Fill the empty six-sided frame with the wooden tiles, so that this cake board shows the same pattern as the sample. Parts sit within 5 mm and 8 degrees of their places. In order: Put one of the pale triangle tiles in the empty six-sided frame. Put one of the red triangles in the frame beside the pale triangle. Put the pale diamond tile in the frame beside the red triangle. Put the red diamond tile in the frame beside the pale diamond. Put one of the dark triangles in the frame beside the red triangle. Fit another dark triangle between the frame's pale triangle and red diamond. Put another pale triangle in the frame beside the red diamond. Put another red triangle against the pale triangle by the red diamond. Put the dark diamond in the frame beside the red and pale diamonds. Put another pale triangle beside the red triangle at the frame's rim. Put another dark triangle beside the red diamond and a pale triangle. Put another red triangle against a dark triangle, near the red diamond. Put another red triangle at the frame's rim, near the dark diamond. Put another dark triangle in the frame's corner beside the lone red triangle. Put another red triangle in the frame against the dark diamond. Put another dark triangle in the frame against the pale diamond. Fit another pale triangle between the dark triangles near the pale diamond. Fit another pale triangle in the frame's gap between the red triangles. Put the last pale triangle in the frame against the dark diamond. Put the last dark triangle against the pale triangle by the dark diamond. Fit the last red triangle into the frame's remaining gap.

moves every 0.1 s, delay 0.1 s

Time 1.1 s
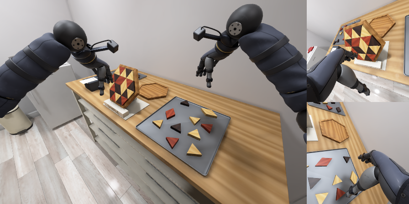C534 R551546366500600500499500600096t515488623i521606624m504606625r487607622l472604602e601546301 L446554364500600500501500400096t515512623i521394624m504394625r487393622l472396602e391546297 E500534

hold
R500498500 L500498500
R500493500e500494500 L500494500e500494500
R500487500e500487500 L500487500e500487500
R500482499e500482500 L500481499e500482500
R500477499e499479500 L500477499e501479500
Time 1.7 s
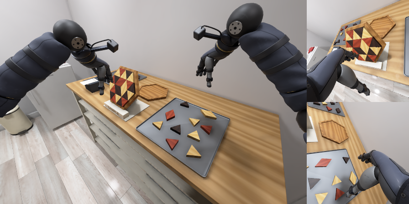C534 R551546366500600500499500600096t515488623i521606624m504606625r487607622l472604602e601547301 L446554364500600500501500400096t515512623i521394624m504394625r487393622l472396602e391547297 E500534

R500476500e498479501 L500477500e501479501
R500478500e499479501 L500478500e501479501
R500478500e500478500 L500478500e500478500
R500478500e500478500 L500478500e500478500
R500479499e500478500 L500478499e500479500
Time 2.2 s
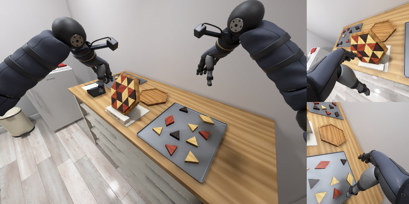C534 R551544366500600500499500600096t515488623i521606624m504606625r487607622l472604602e600545301 L446552364500600500501500400096t515512623i521394624m504394625r487393622l472396602e391545297 E500534

R500479500e500479500 L500478499e500479500
R500480500e501480500 L500481500e500480500
R500479500e500478500 L500479500e500478500
R500479500e500479500 L500479500e500478500
R500478500e500478500 L500478500e500478500
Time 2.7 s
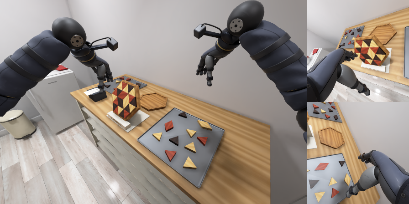C534 R551545366500600500499500600096t515488623i521606624m504606625r487607622l472604602e601545301 L446553364500600500501500400096t515512623i521394624m504394625r487393622l472396602e391545297 E500534

R500479499e500478500 L500479500e500479500
R500480500e501480500 L500480500e500480500
R500479500e500479500 L500479500e500479500
R500480500e500479500 L500480500e499479500
R500484499e502482499 L500484499e498481499
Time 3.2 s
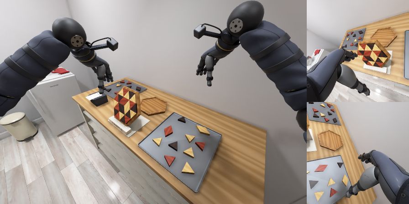C534 R551545366500600500499500600096t515488623i521606624m504606625r487607622l472604602e601547301 L446553364500600500501500400096t515512623i521394624m504394625r487393622l472396602e391546297 E500534

R500491499e502489499 L500490499e498488499
R500496500
hold
hold
hold
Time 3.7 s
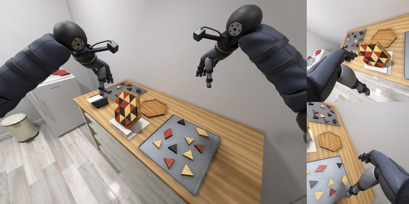C534 R551547366500600500499500600096t515488623i521606624m504606625r487607622l472604602e601546301 L446554364500600500501500400096t515512623i521394624m504394625r487393622l472396602e391546296 E500534

hold
hold
Lr500504501
R500500500 Li501500500m501500500r500524499l501512505
Li502500500m502500500r501558481l504543504
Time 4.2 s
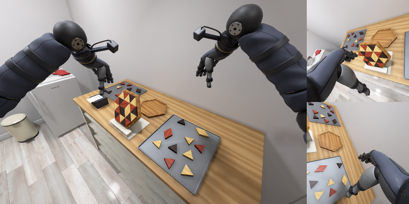C534 R551546366500600500499500600096t515488623i521606624m504606625r487607622l472604602e601546301 L446554364500600500501500400096t515512623i521394624m504394625r488395622l472396602e391546297 E500534

Lr502560455l507563481
Li502500500r503540449l506551456
Ll503524456
L500500500r501501487l500502475
Lr500501496l500500494
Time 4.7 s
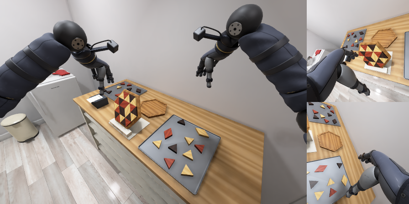C534 R551546366500600500499500600096t515488623i521606624m504606625r487607622l472604602e601546301 L446554364500600500501500400096t515512623i524395624m506394625r490461570l479462565e391546297 E500534

Lr500499496l500499497
Lr500499497 B500500497
Lr500499499l501500498 B500500492
Lr500499500l501500499 B500500486
B500500482
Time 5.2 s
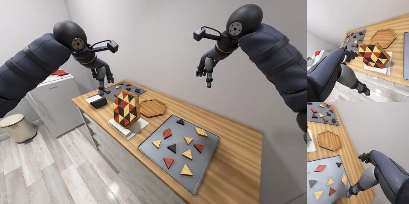C534 R551546366500600500499500600096t515488623i521606624m504606625r487607622l472604602e601546301 L446554364500600500501500400096t515512623i524395624m506394625r490460566l479461560e391546296 E500534

B500500477
L501500500 B500500472
B500500468
R501500499 B500500464
L501499500 B500500459
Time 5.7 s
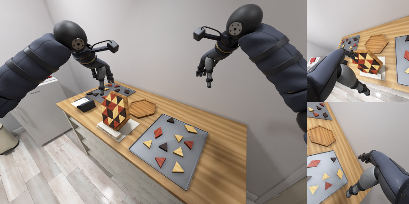C534 R551546366500600500499500600096t515488623i521606624m504606625r487607622l472604602e600546302 L447554364500600500501500400096t515512623i524395624m506394625r490459566l479461560e390546295 E500534

B500500454
B500500450
B500500446
R501499500 L501500500 B500500442
B500500439
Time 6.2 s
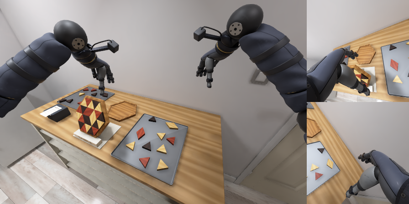C534 R551546366500600500499500600096t515488623i521606624m504606625r487607622l472604602e602547301 L447554364500600500501500400096t515512623i524395624m506394625r490459566l479461560e391546297 E500534

B500500436
R501500499 B500500432
B500500429
L501499499 B500500426
B500500424
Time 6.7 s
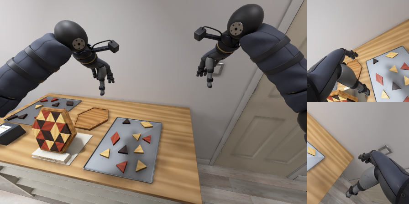C534 R551546365500600500499500600096t515488623i521606624m504606625r487607622l472604602e599547303 L447554364500600500501500400096t515512623i524395624m506394625r490459566l479461560e389546294 E500534

B500500421
B500500419
B500500417
B500500416
B500500414
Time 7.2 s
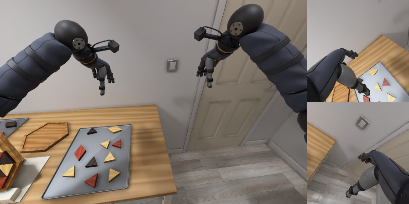C534 R551546365500600500499500600096t515488623i521606624m504606625r487607622l472604602e602547300 L447554364500600500501500400096t515512623i524395624m506394625r490459566l479461560e391546297 E500534

B500500413
B500500412
B500500412
B500500412
B500500412
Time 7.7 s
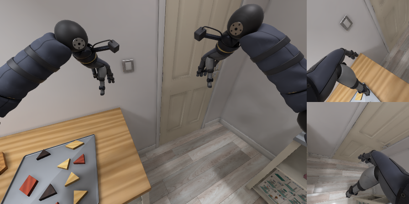C534 R551546365500600500499500600096t515488623i521606624m504606625r487607622l472604602e602547300 L447554364500600500501500400096t515512623i524395624m506394625r490459566l479461560e391546297 E500534

B500500412
B500500412
B500500413
B500500415
B500500417
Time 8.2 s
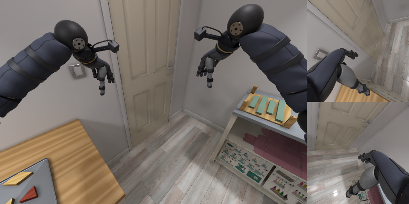C534 R551546365500600500499500600096t515488623i521606624m504606625r487607622l472604602e601547300 L447554364500600500501500400096t515512623i524395624m506394625r490459566l479461560e391546297 E500534

B500500418
B500500420
B500500422
B500500425
B500500428
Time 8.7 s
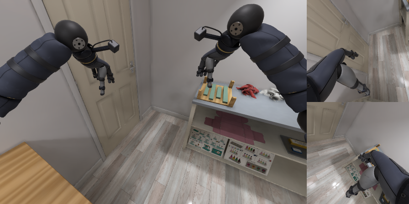C534 R551546365500600500499500600096t515488623i521606624m504606625r487607622l472604602e601547300 L447554364500600500501500400096t515512623i524395624m506394625r490459566l479461560e391546297 E500534

B500500431
B500500434
B500500438
B500500442
B500500445
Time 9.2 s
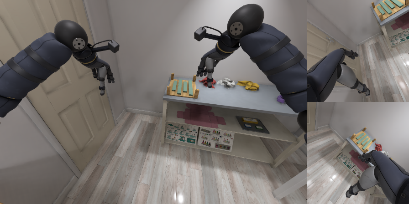C534 R551546365500600500499500600096t515488623i521606624m504606625r487607622l472604602e600547303 L447554364500600500501500400096t515512623i524395624m506394625r490459566l479461560e389546295 E500534

B500500449
L499500499 B500500453
R499500500 B500500458
B500500462
L499500500 B500500466
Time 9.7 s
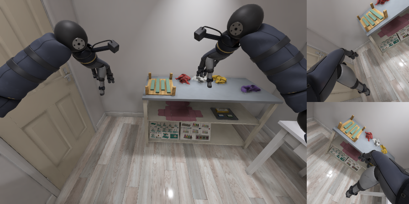C534 R551546366500600500499500600096t515488623i521606624m504606625r487607622l472604602e601547301 L447554364500600500501500400096t515512623i524395624m506394625r490459566l479461560e391546297 E500534

B500500471
L499500500 B500500476
R499499500 B500500481
B500500485
R498500500 L498500499 B500500490
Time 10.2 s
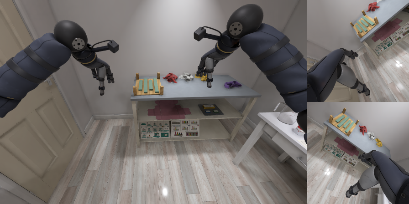C534 R551546366500600500499500600096t515488623i521606624m504606625r487607622l472604602e601546301 L447554364500600500501500400096t515512623i524395624m506394625r490459566l479461560e391546297 E500534

hold
B497500499
B491500500
B483500501
B475500501
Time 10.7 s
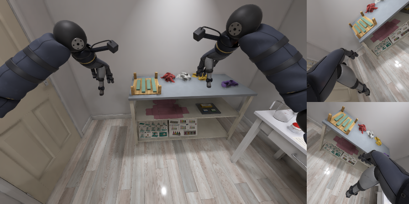C534 R551547366500600500499500600096t515488623i521606624m504606625r487607622l472604602e601546300 L446555364500600500501500400096t515512623i524395624m506394625r490459566l479461560e391546295 E500534

B467500500
B460500500
B453500500
B447500500
B442500500
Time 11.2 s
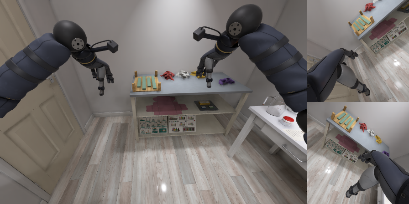C534 R551547366500600500499500600096t515488623i521606624m504606625r487607622l472604602e601546303 L446555364500600500501500400096t515512623i524395624m506394625r490459566l479461560e391546299 E500534

B438500500
B434500500
B431500499
R500499499 B429500499
B428500500
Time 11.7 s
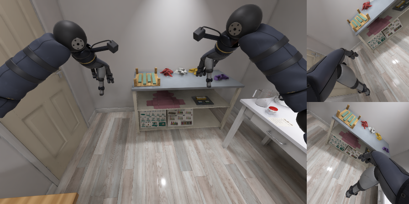C534 R551547366500600500499500600096t515488623i521606624m504606625r487607622l472604602e601546301 L446554364500600500501500400096t515512623i524395624m506394625r490459566l479461560e391546296 E500534

B428500500
B429500500
B431500500
B434500500
B438500500
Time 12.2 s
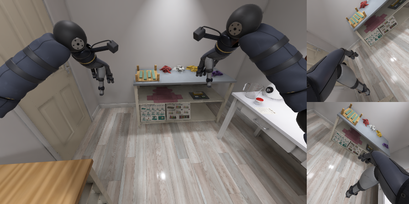C534 R551546366500600500499500600096t515488623i521606624m504606625r487607622l472604602e601546301 L446554364500600500501500400096t515512623i524395624m506394625r490459566l479461560e391546297 E500534

B443500500
B448500500
B454500499
B461500499
B469500500
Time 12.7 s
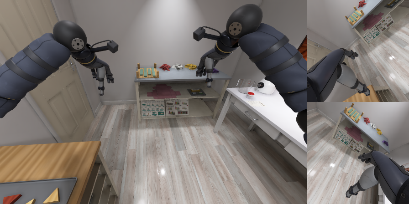C534 R551546366500600500499500600096t515488623i521606624m504606625r487607622l472604602e601546304 L446554364500600500501500400096t515512623i524395624m506394625r490459566l479461560e391546299 E500534

B476500500
L500501503 B484500500
B492500500
B498500507
B501500523
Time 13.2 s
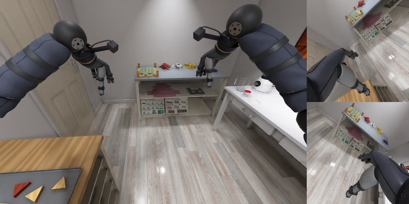C534 R551546366500600500499500600096t515488623i521606624m504606625r487607622l472604602e601546302 L446554364500600500501500400096t515512623i524395624m506394625r490459566l479461560e391546297 E500534

B501500542
R496499500 L496500499 B500500553
L495500498 B500500554
R497499498 B500500545
B500500527
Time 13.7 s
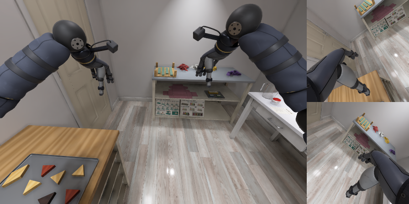C534 R550546366500600500499500600096t515488623i521606624m504606625r487607622l472604602e602546301 L446554364500600500501500400096t515512623i524395624m506394625r490459566l479461560e392546297 E500534

R505501500
L506499501
L504499500
hold
hold
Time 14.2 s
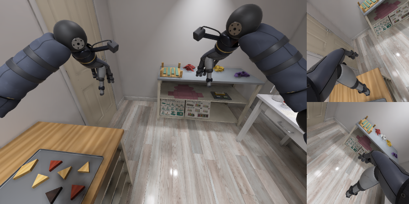C534 R550546366500600500499500600096t515488623i521606624m504606625r487607622l472604602e601546301 L446554364500600500501500400096t515512623i524395624m506394625r490459566l479461560e390546297 E500534

hold
R501500500
hold
hold
hold
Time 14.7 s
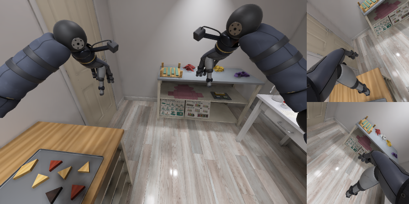C534 R551546366500600500499500600096t515488623i521606624m504606625r487607622l472604602e601546301 L446554364500600500501500400096t515512623i524395624m506394625r490459566l479461560e391546297 E500534

E505500
E523501
E551502
E584504
E614505
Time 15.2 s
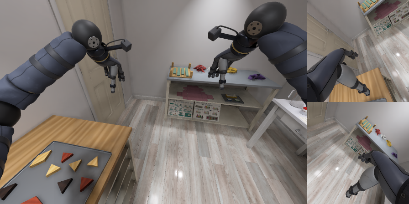C534 R574546355500600500516500599096t515488623i521606624m504606625r487607622l472604602e612546282 L471554371500600500484500401096t515512623i524395624m506394625r490459566l479461560e404546314 E510534

E638506
E653507
E657507
E652507
E637506
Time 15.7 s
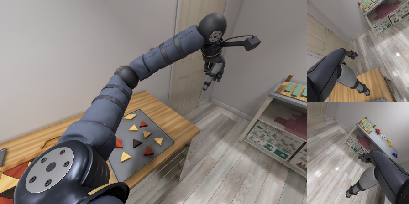C536 R637546276500600500576500565096t515488623i521606624m504606625r487607622l472604602e620546195 L569553355500600500424500435096t515512623i524395624m506394625r490459566l479461560e482545355 E550536

E613505
E582503
E547502
hold
hold
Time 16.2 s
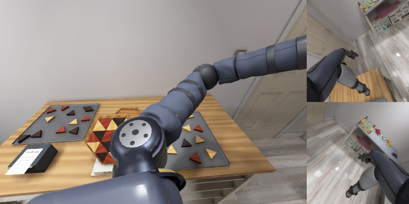C537 R643545203500600500598500520096t515488623i521606624m504606625r487607622l472604602e589545141 L622553305500600500402500480096t515512623i524395624m506394625r490459566l479461560e545545347 E579537

hold
hold
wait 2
L500509500t500495501i500508501m500505500
L500520500t500488501i500515501m500512500
L499534501i500514501m500512500
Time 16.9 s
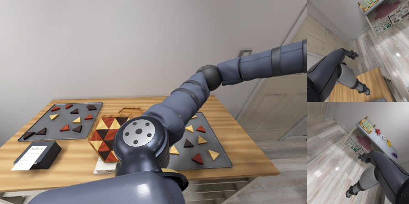C537 R642545201500600500598500518096t515488623i521606624m504606625r487607622l472604602e587545140 L623556303500600500402500482096t515510624i524399625m506396625r490459566l479461560e547545347 E580537

L499544501500501500500t500487500i500511500m500512500
L498555501t500488500i500504500m500512500
L496561502t500493500i500504500m500505500e486527511
L494563504500501500500t500495500i500504500m500505500e482526512
L493562505t500495500i500502500r500500499e481527511
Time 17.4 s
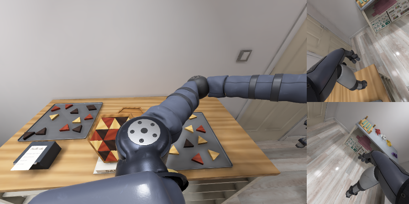C537 R642545201500600500598500518096t515488623i521606624m504606625r487607622l472604602e587545140 L621586304500600500401500483064t515492624i524414626m506413625r490459566l479461560e540561353 E580537

L490562506t501483499i499507500m500508499r500500497l500500498e480526510
L487562507500501500500t500496500i500502500m500502500r500501500l500500499e478525510
L483559510t500504500i500500499l500500501e475520511
L477555514500501500500i500498500l500500501
L468546520500501500500i500498500
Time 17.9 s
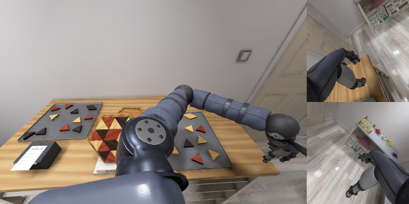C537 R642545200500600500598500518096t515488623i521606624m504606625r487607622l472604602e587545140 L613618309500600500401500485057t515489624i524417625m506417625r490460566l479461560e527572358 E580537

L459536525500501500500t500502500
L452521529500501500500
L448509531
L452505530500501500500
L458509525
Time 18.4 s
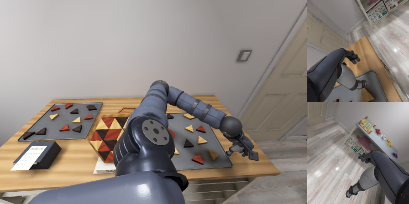C537 R643545200500600500598500518096t515488623i521606624m504606625r487607622l472604602e587545139 L591629322500600500401500486059t515491624i523416625m506417625r490460566l479461560e505570365 E580537

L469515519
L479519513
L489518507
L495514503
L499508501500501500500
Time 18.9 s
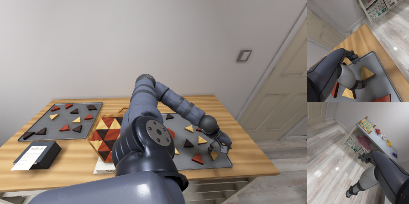C537 R642545201500600500598500518096t515488623i521606624m504606625r487607622l472604602e587545140 L578638330500600500401500487059t515491624i523416625m506417625r490460566l479461560e488563367 E580537

L500502500
hold
hold
L496496498500499500500t500499500
L492493495t500493500i500503500m500503500r500499499
L488495491500498500500t500498500i500502500m500501500r500499500
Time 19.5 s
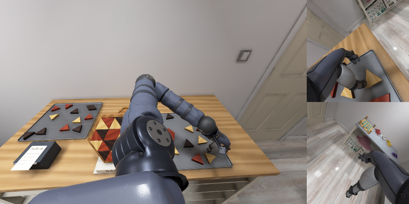C537 R642545200500600500598500518096t515488623i521606624m504606625r487607622l472604602e587545139 L577637329500600500401500487059t515490624i523416625m506417625r490460566l479461560e487562367 E580537

L486500489500498500500t500491500i500504500m500504500r500500499l500500499
L489504492t500502500i500501500m501500500r500500501l501500500
L494506496l500500501
L498504498i500499500l500500501
Lt500502500m500499500
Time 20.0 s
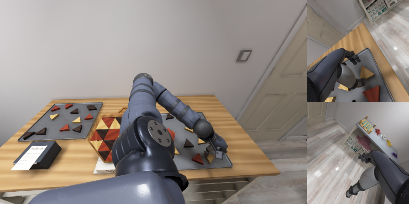C537 R642545201500600500598500518096t515488623i521606624m504606625r487607622l472604602e587545140 L572638326500600500401500485054t515487624i523419625m507419625r490460566l479461560e486562367 E580537

L499500500500499500500
hold
hold
L500503500
L501506500
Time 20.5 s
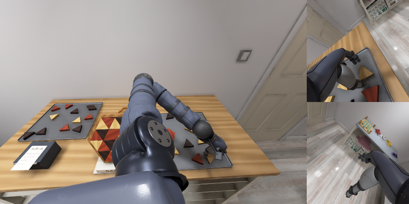C537 R642545201500600500598500518096t515488623i521606624m504606625r487607622l472604602e587545140 L572638325500600500401500484055t515488624i523419625m507418625r490460566l479461560e486562367 E580537

L500510500
L500513500
L500513500
L500512499
L500509500
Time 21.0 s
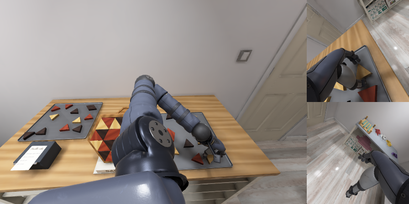C537 R642545201500600500598500518096t515488623i521606624m504606625r487607622l472604602e587545140 L572644325500600500401500484055t515488624i523418625m507418625r490460566l479461560e488565367 E580537

L500506500
L500504500
L499505500
hold
hold
